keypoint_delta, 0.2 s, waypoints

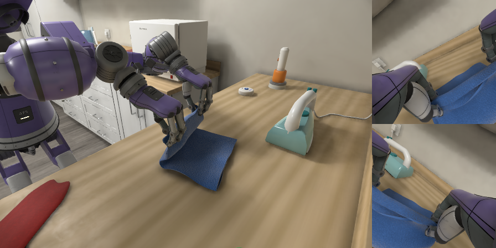R -31 276 431, 19 98 -1, 88 -18 -43, 2, tips 19 34 124, 20 52 124, 6 50 125, -13 48 122. L 39 275 573, 12 98 -14, -89 17 43, 6, tips 16 -28 125, 22 -50 126, 7 -50 125, -12 -45 120. Camera 371, 0 49 87, 100 1 0

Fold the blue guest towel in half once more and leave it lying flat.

R529508484500499499492501503t502540479i499480490m499488494r500500499 L533508484499499501488502506t505454478i496525487m498513493r501503498
